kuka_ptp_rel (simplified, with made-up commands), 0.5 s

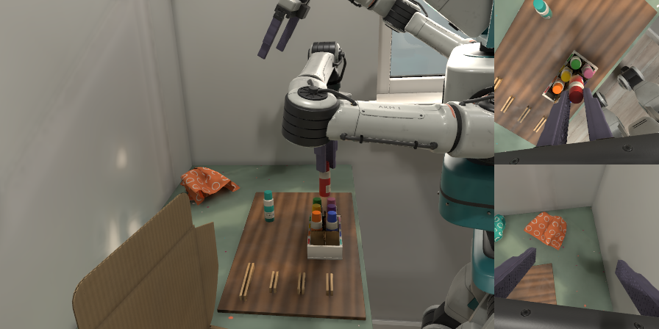R joints 119 26 -83 61 -94 95 -146, 641 -210 441, 50 0 -87, 0 -100 0, 128. L joints 98 27 -82 108 -79 99 -126, 393 73 211, 0 -1 -100, -47 -88 1, 22. Torso joints 352. Base. Camera 95 1050 631, 43 -82 -37, -90 -44 -7

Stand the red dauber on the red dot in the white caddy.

L: PTP_REL {A1 -2.10, A2 14.50, A3 0.58, A4 7.61, A5 -1.02, A6 0.60, A7 -7.09}
L: GRIP(17.7)
